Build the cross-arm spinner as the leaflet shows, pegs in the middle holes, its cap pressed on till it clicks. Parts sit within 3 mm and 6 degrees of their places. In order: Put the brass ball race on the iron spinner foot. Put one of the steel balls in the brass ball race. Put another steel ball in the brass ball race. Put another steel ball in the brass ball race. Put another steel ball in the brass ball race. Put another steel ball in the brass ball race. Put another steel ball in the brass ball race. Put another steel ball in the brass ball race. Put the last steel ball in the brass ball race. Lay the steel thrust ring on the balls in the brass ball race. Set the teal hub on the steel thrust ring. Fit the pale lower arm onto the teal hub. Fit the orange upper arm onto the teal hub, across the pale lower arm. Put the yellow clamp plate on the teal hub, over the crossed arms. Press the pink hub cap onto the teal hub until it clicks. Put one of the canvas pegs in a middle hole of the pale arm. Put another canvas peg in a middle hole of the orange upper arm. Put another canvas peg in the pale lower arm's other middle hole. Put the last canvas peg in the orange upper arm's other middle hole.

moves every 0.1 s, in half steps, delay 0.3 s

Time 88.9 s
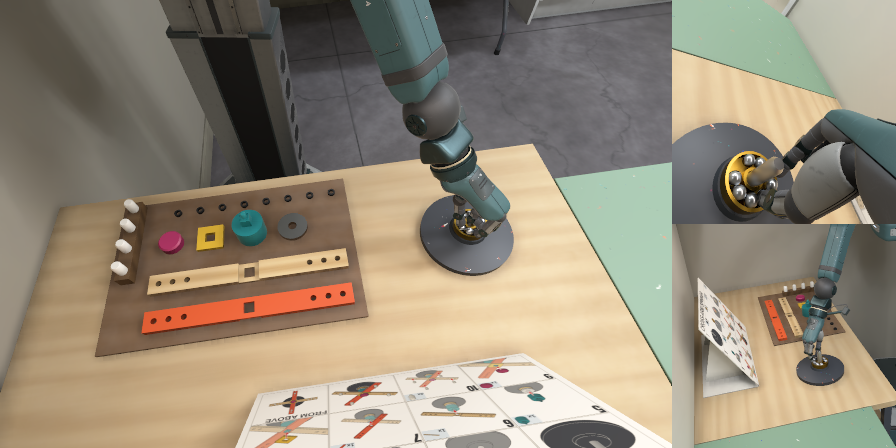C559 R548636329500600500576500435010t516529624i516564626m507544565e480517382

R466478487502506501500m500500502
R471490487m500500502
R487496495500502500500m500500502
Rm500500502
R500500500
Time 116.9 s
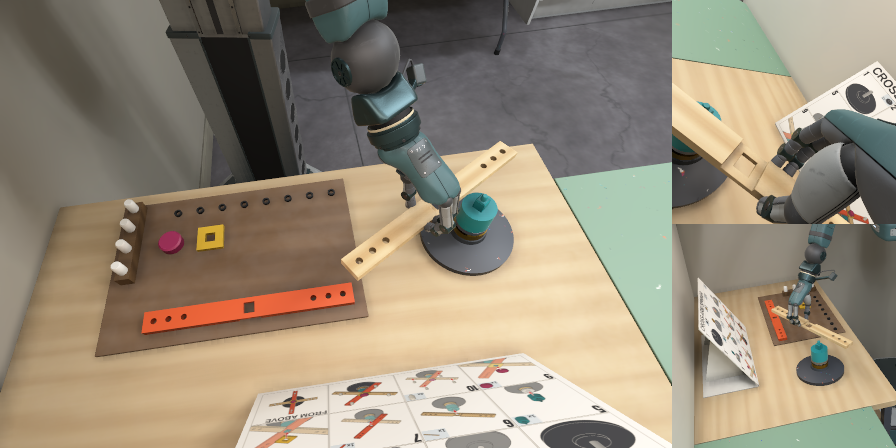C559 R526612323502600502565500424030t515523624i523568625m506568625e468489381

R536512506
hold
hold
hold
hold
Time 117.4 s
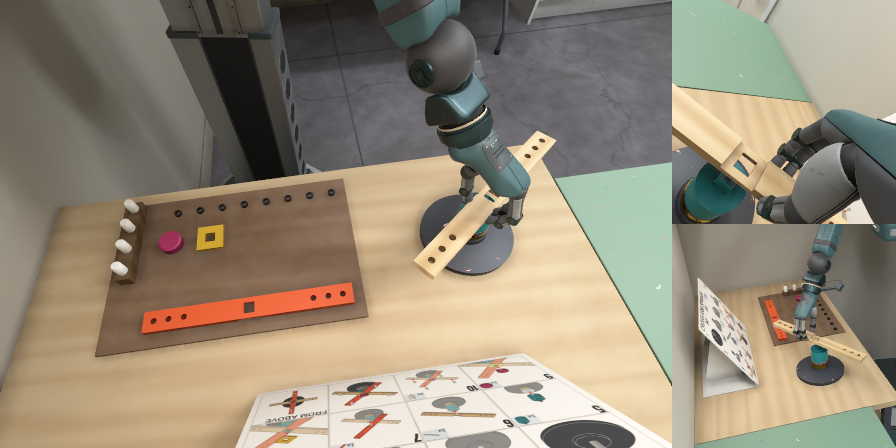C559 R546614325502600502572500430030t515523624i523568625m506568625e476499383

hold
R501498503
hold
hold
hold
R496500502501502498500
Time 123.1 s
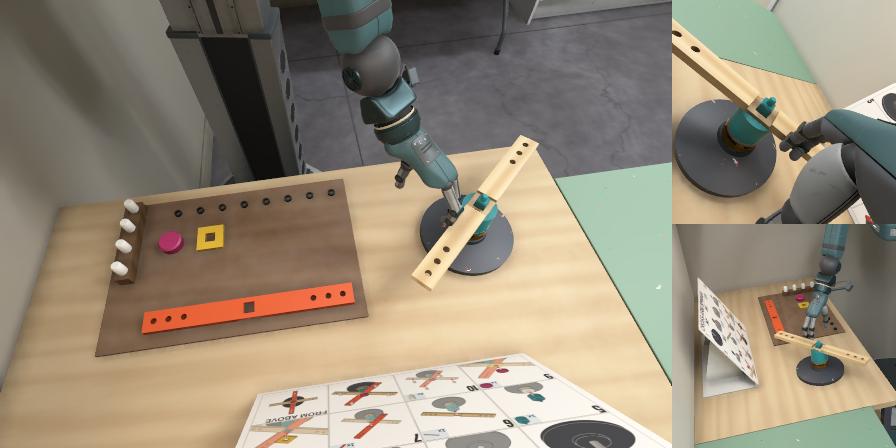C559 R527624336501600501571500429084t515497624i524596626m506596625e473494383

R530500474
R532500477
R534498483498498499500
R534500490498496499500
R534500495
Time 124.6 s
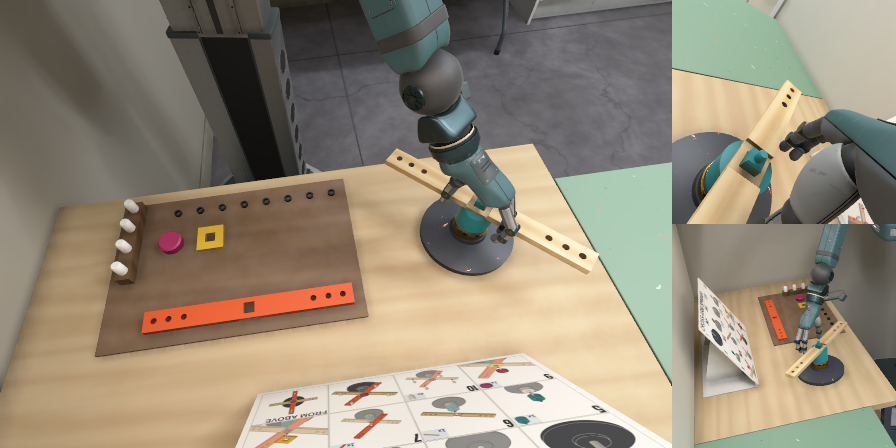C559 R545624328501600501573500432084t515497624i524596626m506596625e478505382

hold
R498496496
R493490491500502500500
R485476482500504500500
R476466474500506500500t500506500i500495500m500494500
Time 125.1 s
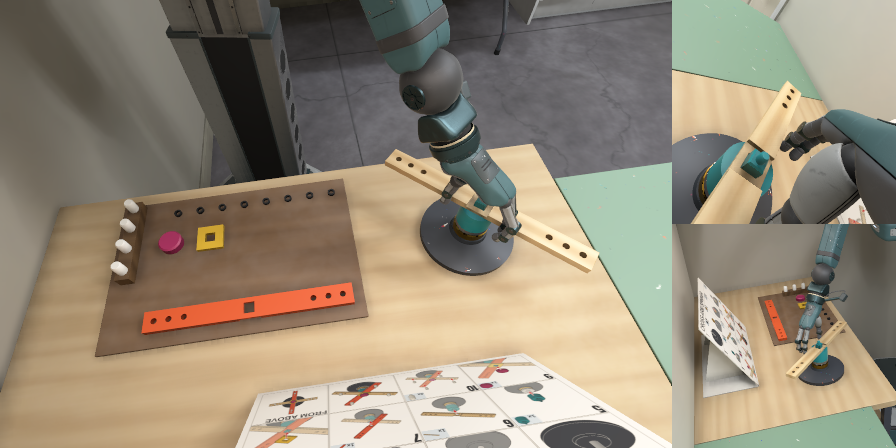C559 R546624328501600501574500433084t515497624i523597626m506596625e478505383

R465472477500508500500t500512500i500489500m500488500
R451488480502508501500t500512500i500489500m500488500
R428506480502512501500t500511500i500489500m500490500
R407516477500516500500t500504500i500496500
R395520472500518500500t500503500i500496500
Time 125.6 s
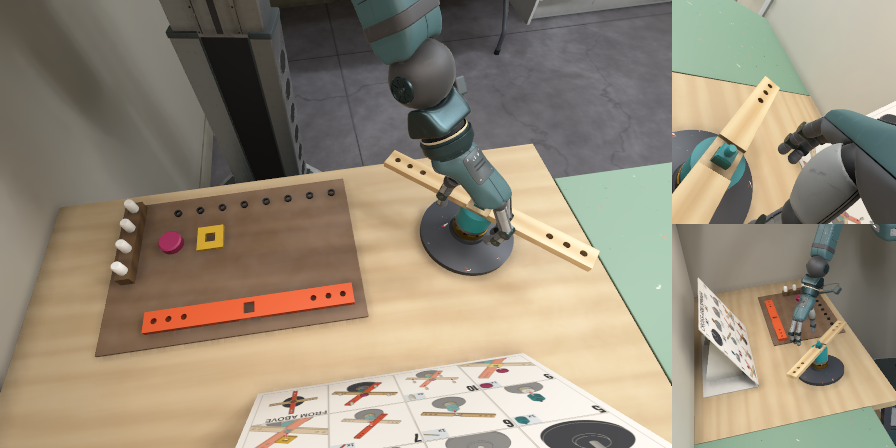C559 R540618323501600501570499429069t515505624i523589626m506588625e475501381

R392520470500518500500t500502500i500499500
R389522471500518500500t501512499i500494499m500494499
R389522471500520500500t500504500i500498500m500498500
R389522471500520500500t500499500i501500500m500501500
R389522471502520501500i500502500
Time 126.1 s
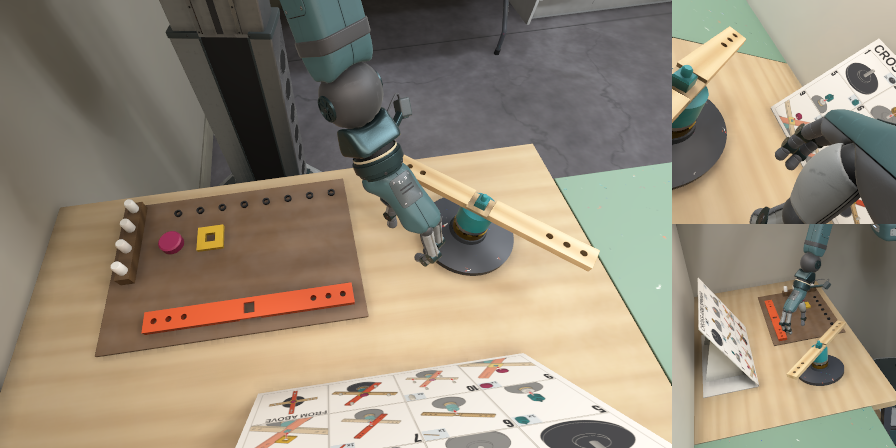C559 R515623316502600501559500420054t515512624i523581626m506581625e466496375

R389522471502520501500i500501500
R389522471500522500500
R389522471500522500500
R388524470500522500500
R388522470500522500500
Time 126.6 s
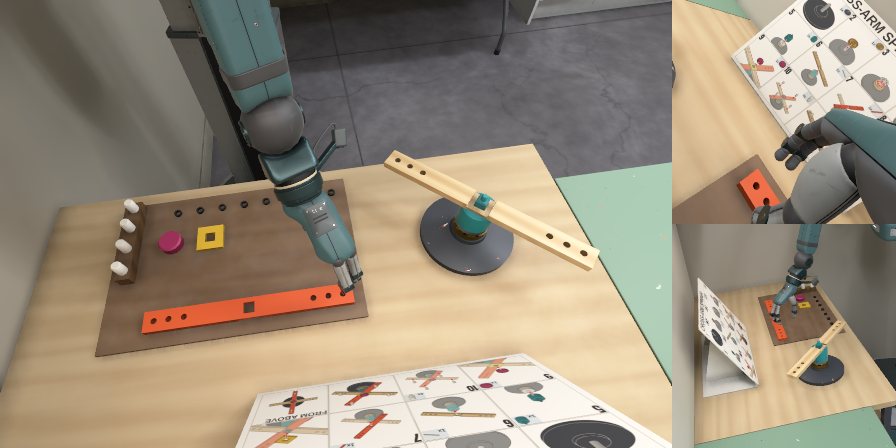C559 R487628309502600501543500410052t515514624i524580625m506581625e454496367

R389522471500522500500
R391520472500522500500
R396520475500520500500
R413516478500518500500
R435512484500512500500
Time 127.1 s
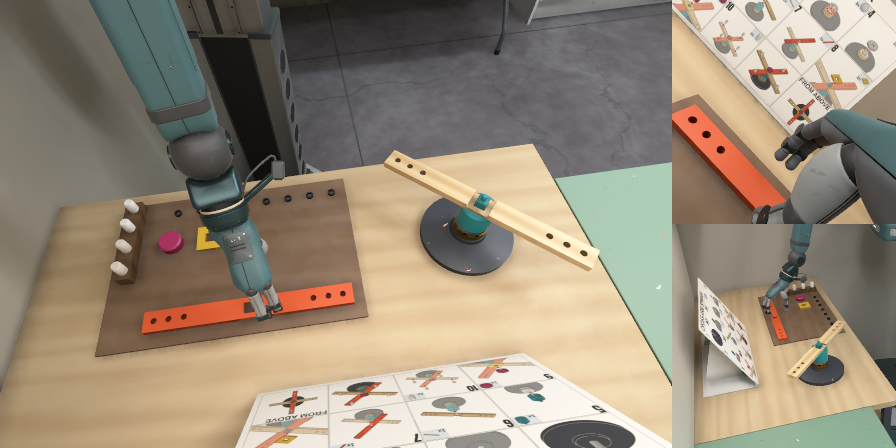C559 R460634302503600501524500403052t515513624i524580625m506581625e440499360

R463508492499506502500
hold
hold
hold
hold
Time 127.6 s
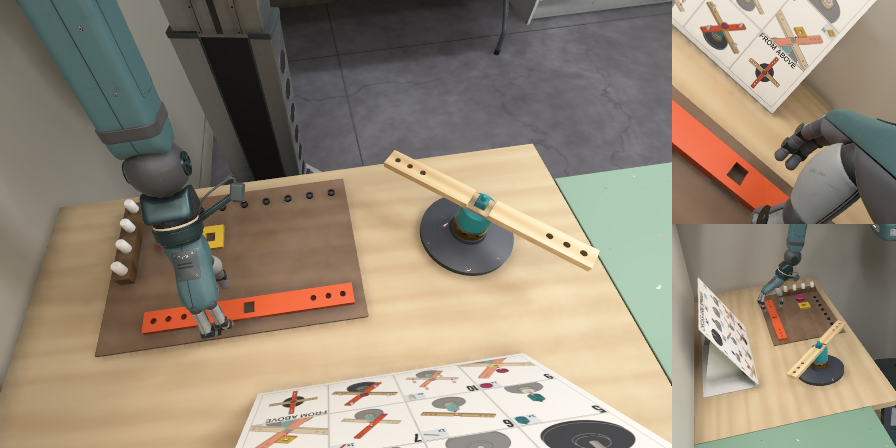C559 R443638298503600500513500401052t515513624i524580625m506581625e429503357

R498498499
R498498499
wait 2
R500524500
R500544500
R500546500
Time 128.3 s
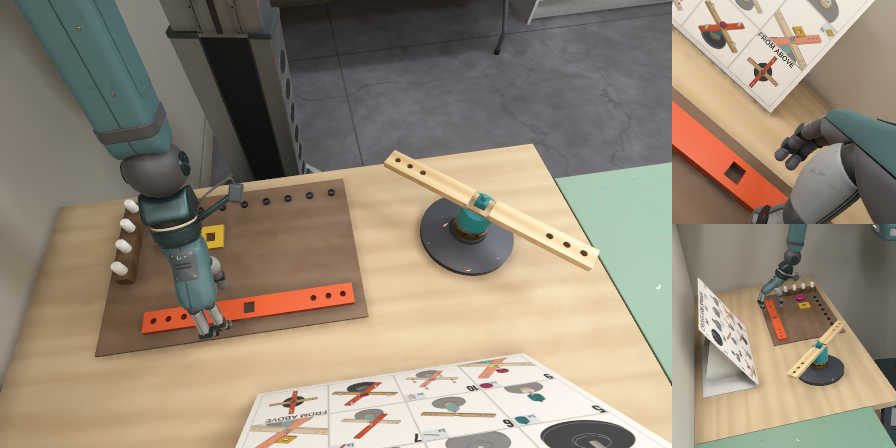C559 R443637297502600500513500401052t515513624i524580625m506581625e429503356

R500532500
R499518502
hold
hold
Rt500506500i500495500m500495500
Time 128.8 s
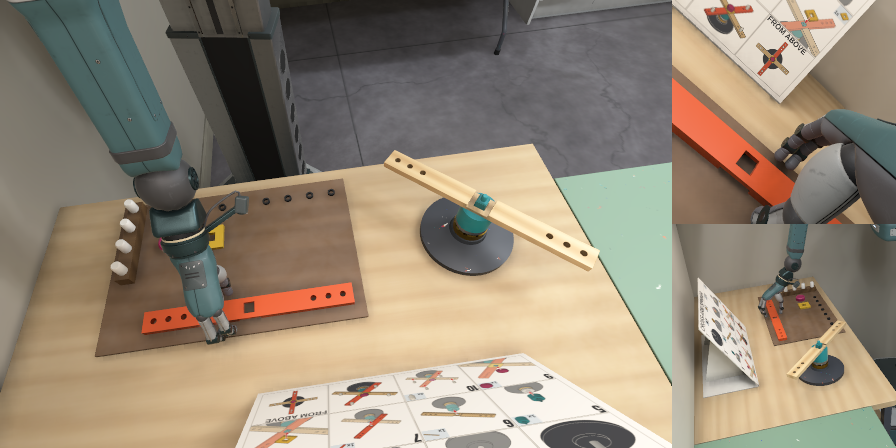C559 R443646297502600500513500401052t515513624i524580625m506581625e429510355

hold
Ri500495500
Ri500495500m500495500
Rt500505500i500495500m500496500
Ri500495500m500496500
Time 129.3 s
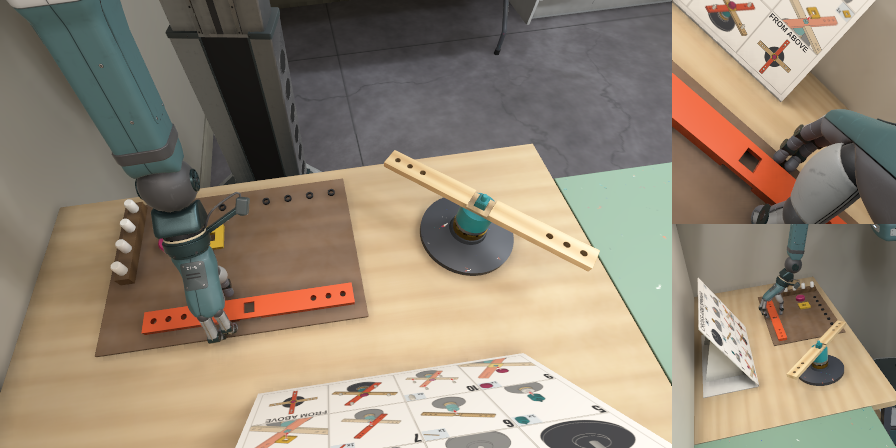C559 R443646298502600500513500401047t515515625i524576625m506577625e429511355

Rt500506500i500495500m500496500
Ri501500500m500496501
Rt500506500i500501500m500496501
Rt500507500i500502500m500495500
Rt500507500m500495500
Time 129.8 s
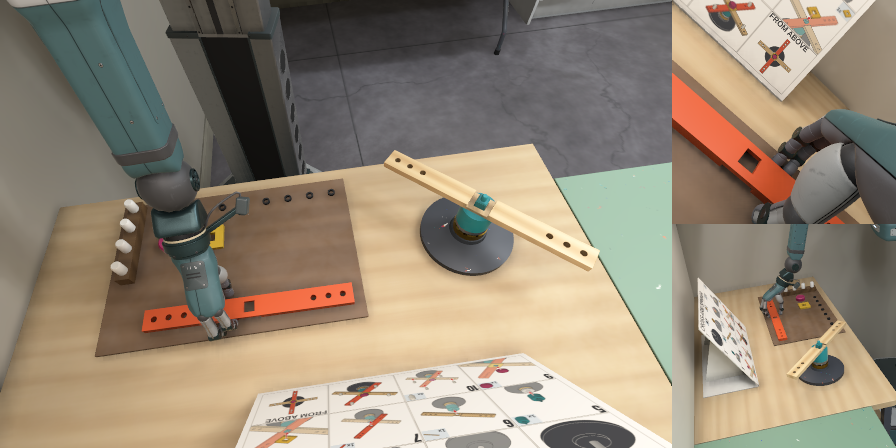C559 R443646298502600500513500401040t515516625i524570626m506571625e429511355

Rt500502500m500494500
Rt500508498i500497499m500497498
Rt501520495i499491498m500492496
Rt502531490i498486496m500487494
Rt503533489i498487496m499485494
R501500498i499487497m499484494
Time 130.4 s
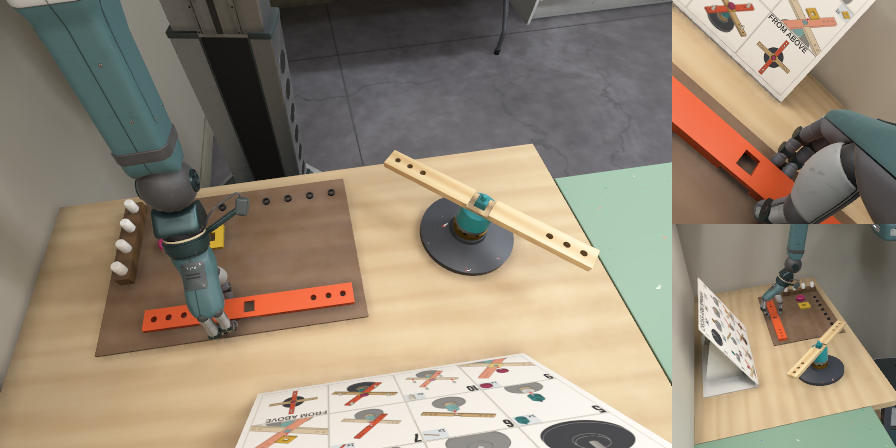C559 R443646297502600500513499401034t515520625i524570625m506568626e429511355

R501488498
R501472498
R500446500i498486496
R499426502
R502408501
R508404502
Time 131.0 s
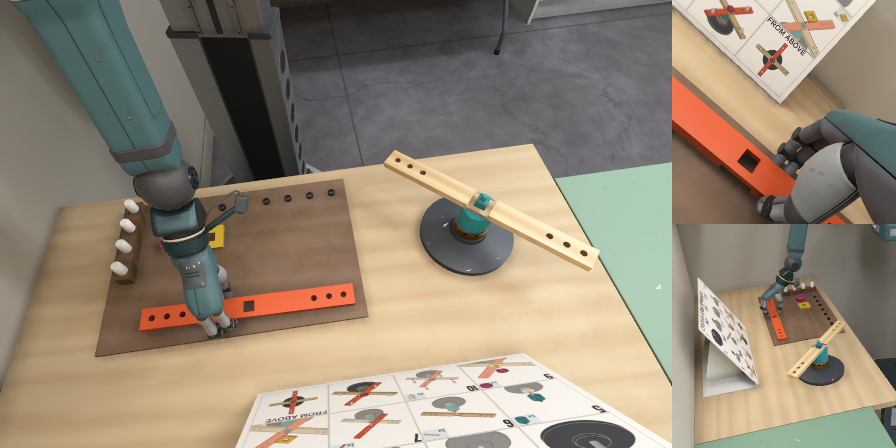C559 R443644297502600500513500401030t515523624i524568625m506568625e429508355

R534412509502494501500
R561428518502488501500
R588454525500482500500
R602476529500480500500
R608488530500478500500
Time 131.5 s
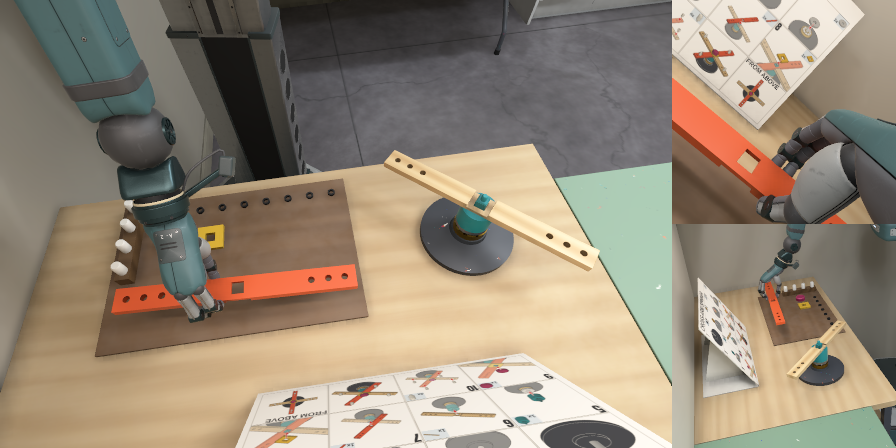C559 R446622298503600500515499401030t516523624i523568625m506568625e430489362

R611488532500478500500
R611488532500478500500
R611488532501478498500
R610490534501478498500
R610490534500478500500
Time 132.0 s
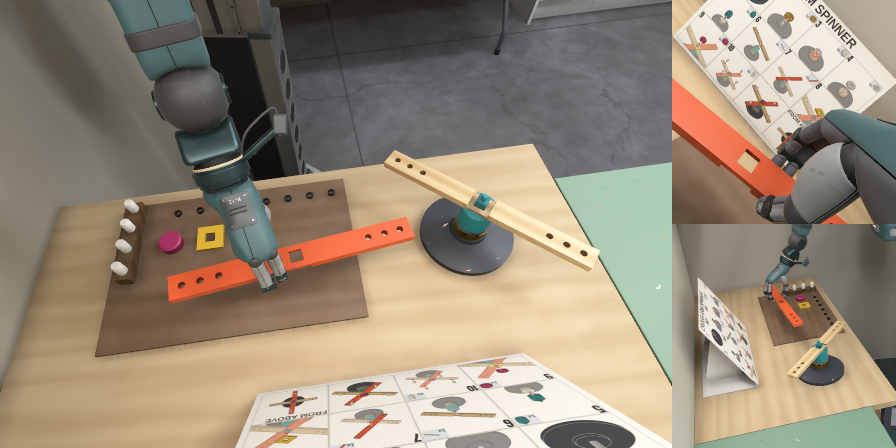C559 R470615305502600500533499405030t516523624i523568625m506568625e442483368

R610490534500480500500
R611488532501480498500
R610488534501480498500
R611490536500480500500
R609492535500482500500t502530490
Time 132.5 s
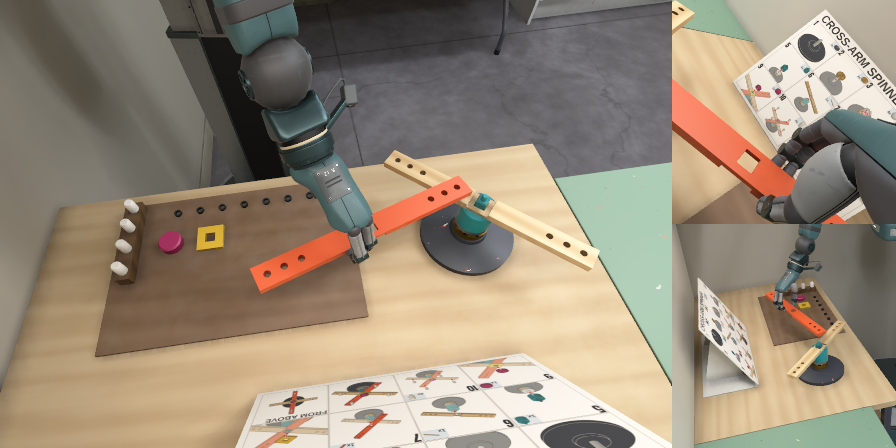C559 R498612313502600501551500414030t516523624i523568625m506568625e455484374

R609496533501482498500
R607506532499484497500
R598516531499484497500
R580522527500488500500
R558520521500492500500
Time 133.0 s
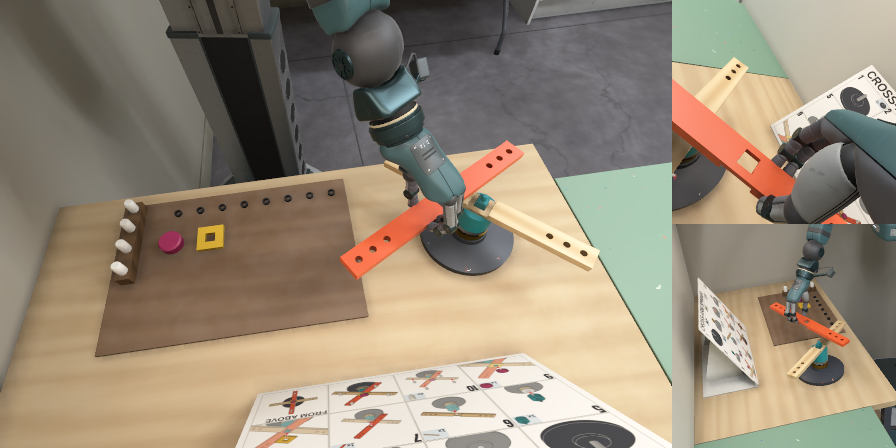C559 R526610322501600502565501424030t515523624i523568625m506568625e467488381

R532512512
hold
hold
R499498502498500499500
hold
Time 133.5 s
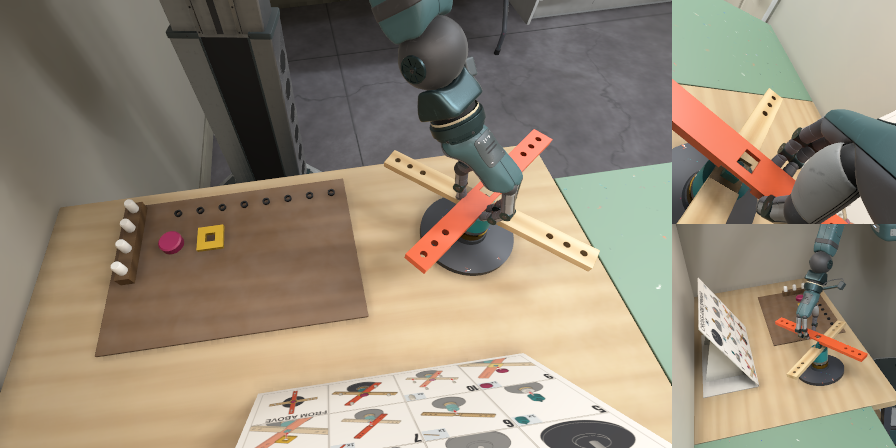C559 R544614327501600502572500430030t515523624i523568625m506568625e475497384

R502500501500500500500
hold
hold
R473498498501504498500
R444498497501508498500
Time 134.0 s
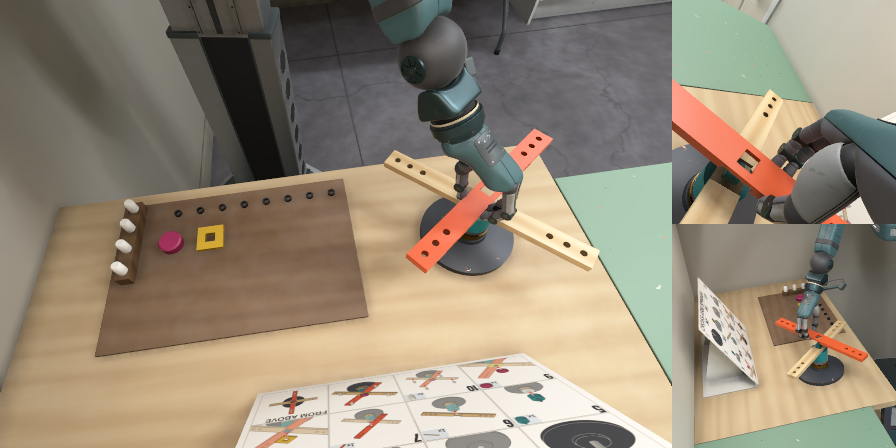C559 R544614327502600502572500431030t515523624i523568625m506568625e475497384

R417498494501512498500
R404498493501516498500
R396500494501518498500
R396500494501518498500
R395500493501518498500
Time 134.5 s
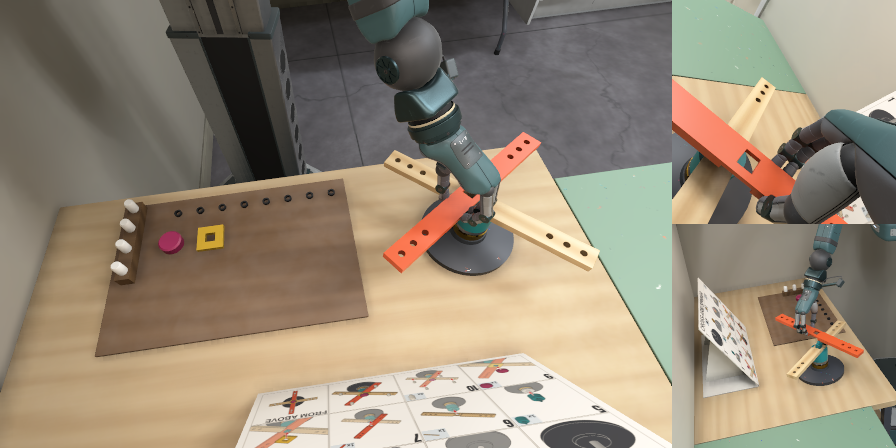C559 R535614326503600502568499427030t515523624i523568625m506568625e472493382

R395500493501520498500
R395500493501520498500
R395500493501520498500
R393498492501522498500
R395500493503522499500
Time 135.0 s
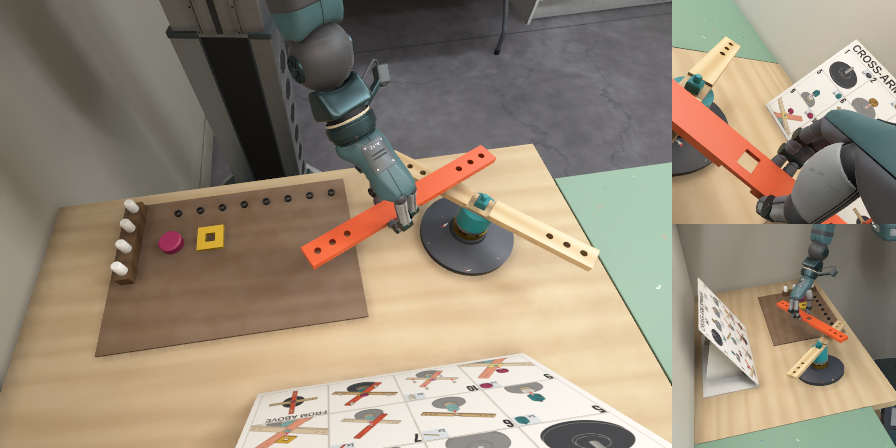C559 R508614325506600502555498416030t515523624i523568625m506568625e461484378

R404500493501520498500
R415504493500518500500
R440518494500512500500
R465532496500508500500
R485538498
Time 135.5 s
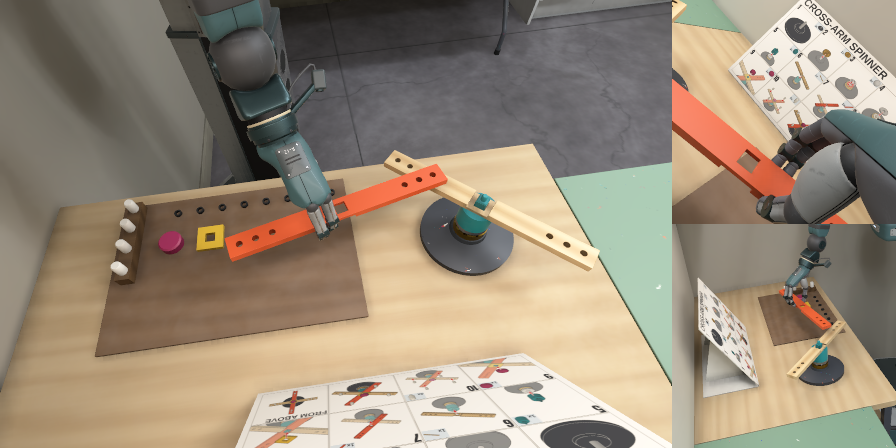C559 R482614323508600501538498407030t515523624i523568625m506568625e449480374

R496534500
R503520507500498500500t501530490i499485495
R506508513
R511500513500496500500
R512498512500496500500
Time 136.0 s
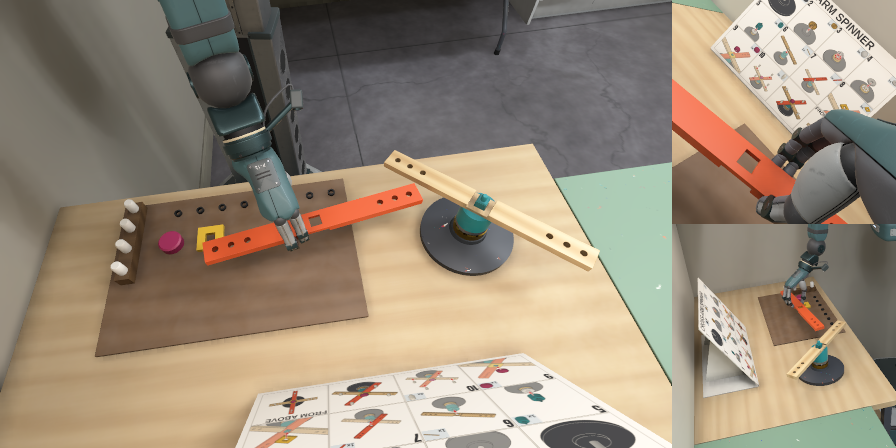C559 R473622323508600501532498405030t515523624i523568625m506568625e447485369

R511498509500496500500
R511498509
R511500509500498500500
R511500509500498500500
R509500508500498500500
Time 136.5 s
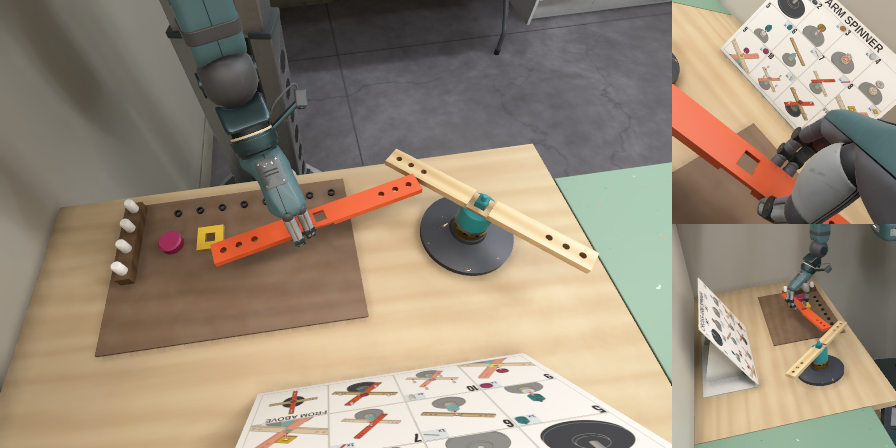C559 R475623325508600501534498406030t514523624i524568625m506568625e449486370

R509498505500498500500
R507498504500498500500
R507498504500498500500t504530491
R507500504
R507500504500498500500
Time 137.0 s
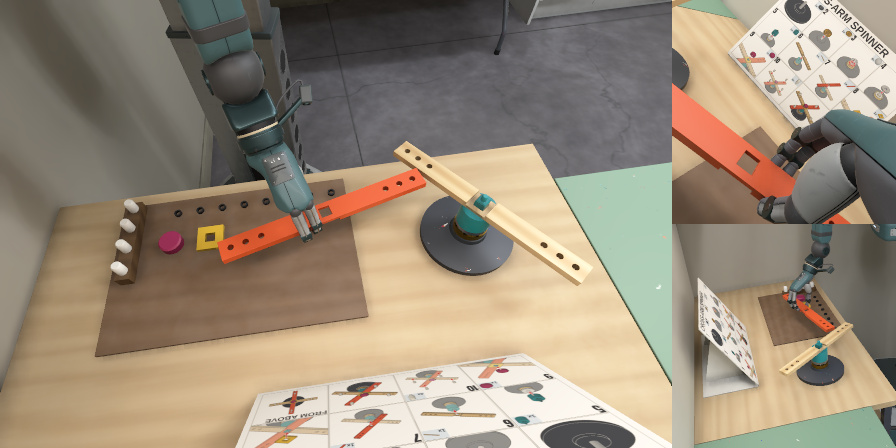C559 R478623327508600501536498407030t514523624i524568625m506568625e450486371

R507500504
R505498503
R498494499
R490486497500502500500
R492470498
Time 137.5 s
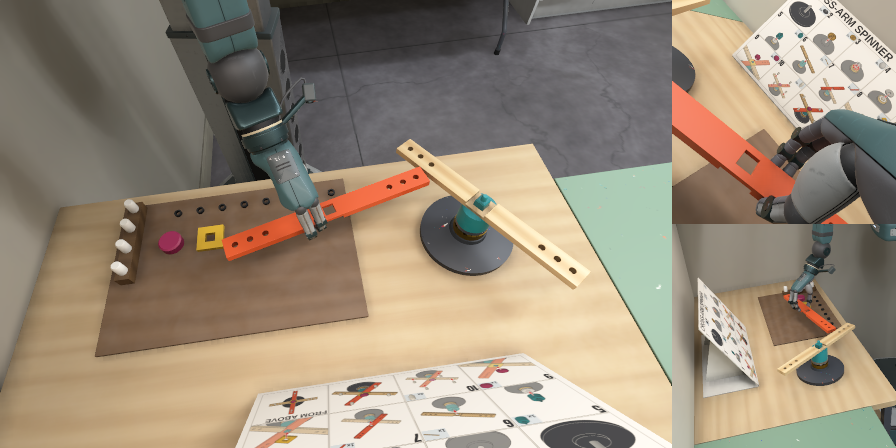C559 R479623328508600501538498408030t515522625i524567625m506567625e451486371

R501458498
R526460499500496500500
R551472500500490500500
R577486500500486500500
R597494498500484500500
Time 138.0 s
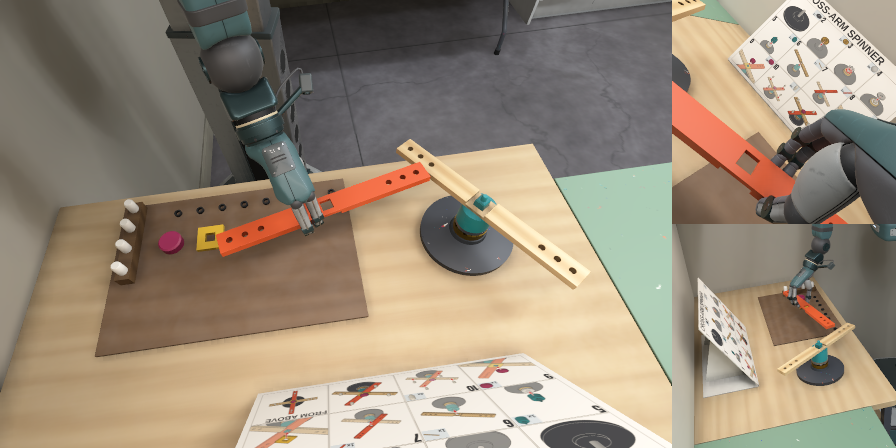C559 R479617328508600501537498407030t515522625i524567625m506567625e449481373

R608498499500482500500
R609500500500482500500
R611500501500482500500
R611498501501484498500
R611498501499484497500
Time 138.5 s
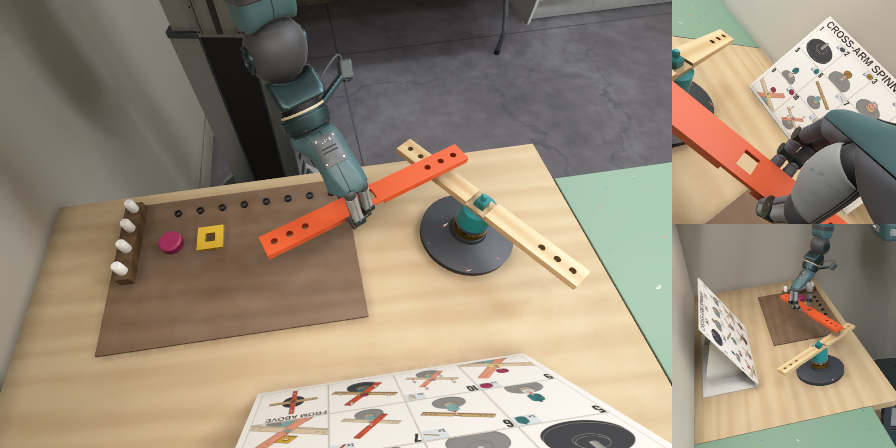C559 R498614327507600502549498413030t515522625i524567625m506567625e457481378

R604498502499486497500
R566498502
hold
hold
hold
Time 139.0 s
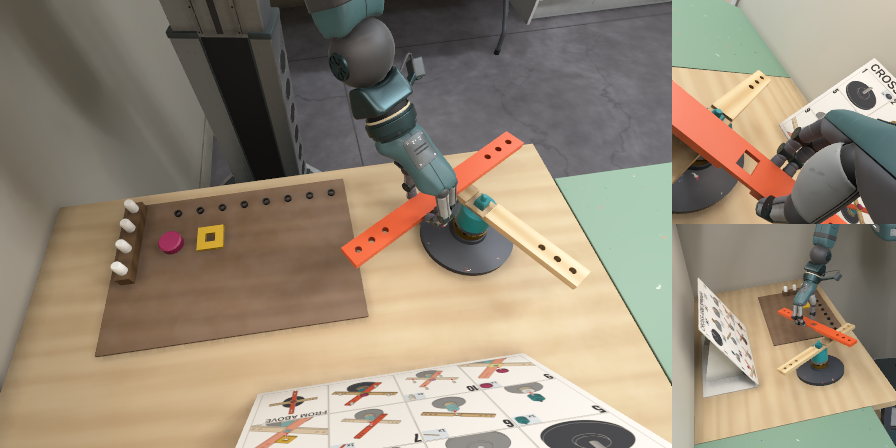C559 R526614327507600504561499421030t515522625i524567625m506567625e468489381

R501500503500498500500
hold
R521500501500496500500
R559498498500492500500
R577500500500492500500t504531490m499485494
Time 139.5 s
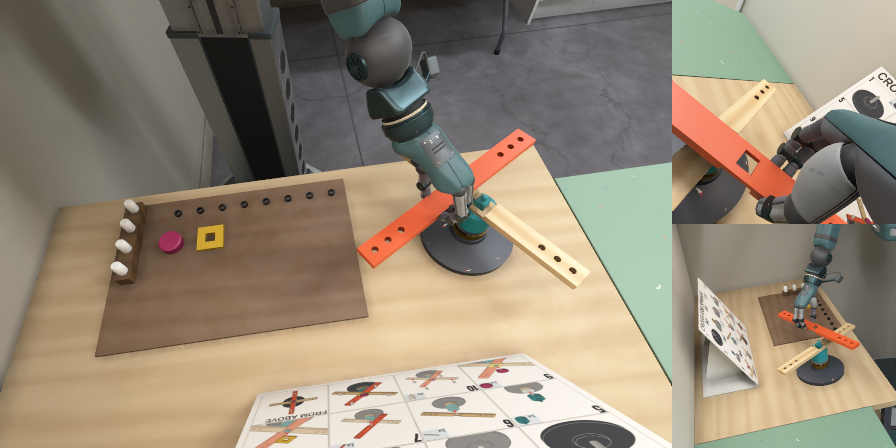C559 R530614327507600503562498422030t515522625i524567625m506567625e470490382

R564504501501494498500
R538504502499496497500
hold
hold
R502498501500500500500
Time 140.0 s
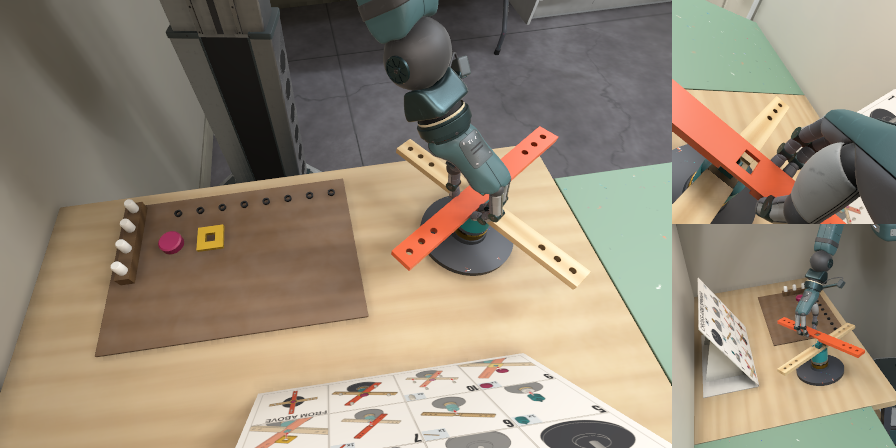C559 R542614327507600504566499425030t516522625i524567625m506567625e474496383

hold
hold
R500508500
R500514500502500501500
R500518500
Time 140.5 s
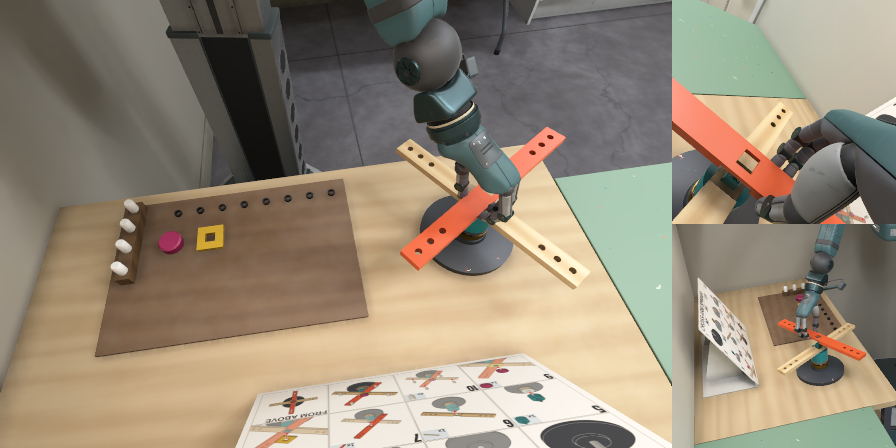C559 R544614327507600504567498426030t516522625i524567625m506567625e475497384

R500518500501498503500
R499518502
R499514502502500501500
R499510502
R499508502
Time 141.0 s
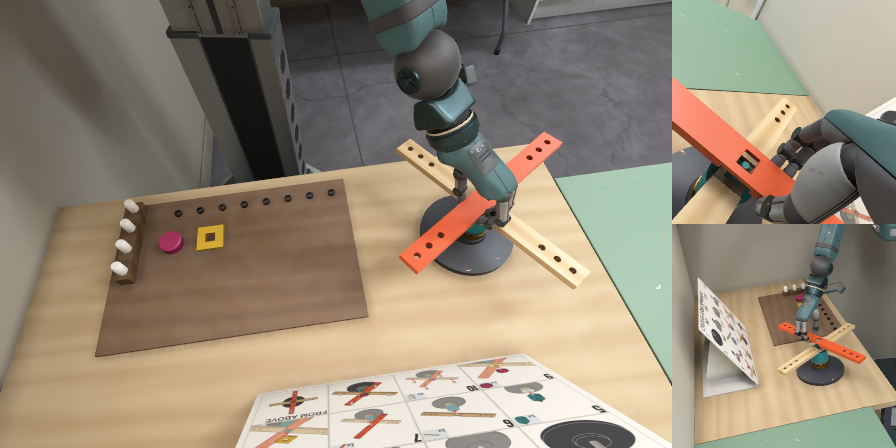C559 R544618327506600505567499426030t516522625i524567625m506567625e476500383

R500508500
R500506500
R500504500
Rt502531490m500486495
hold
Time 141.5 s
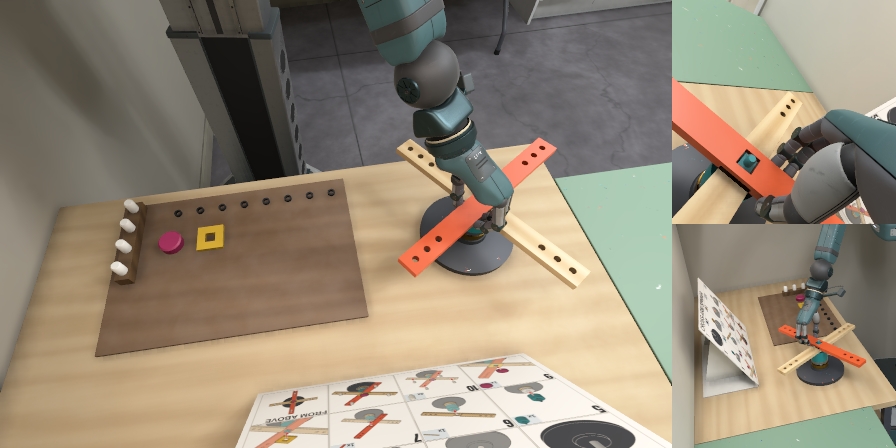C559 R544621327505600505567500426030t516522625i524567625m506567625e476502382

hold
R499504502
R499508502
R501510503
R502506501
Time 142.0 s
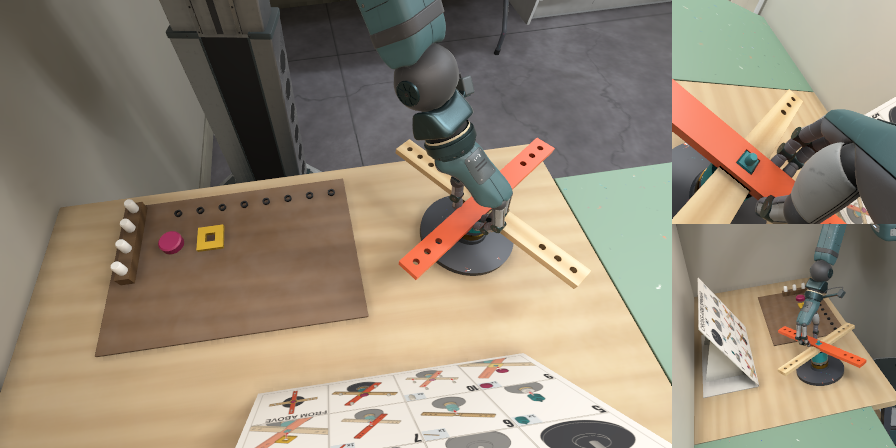C559 R544622327505600505567500426030t515522625i524567625m506567625e476503382

R500504500
hold
hold
hold
hold
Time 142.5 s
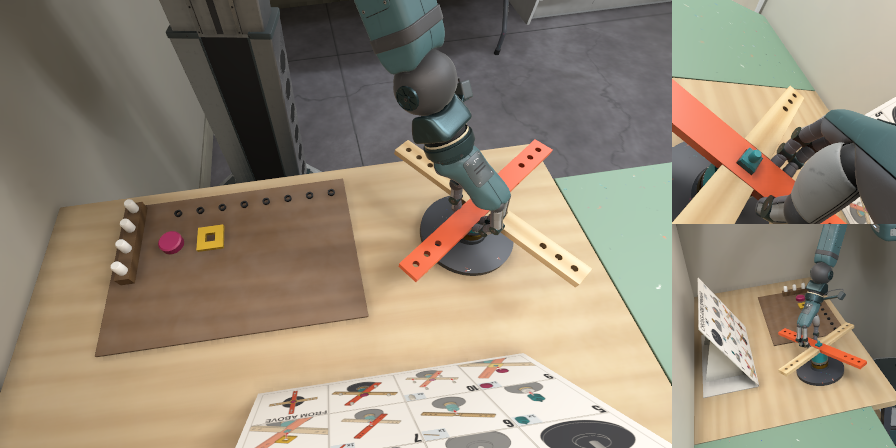C559 R544624327505600505567500426030t515522625i524567625m506567625e477504382

hold
hold
R502500501
hold
hold
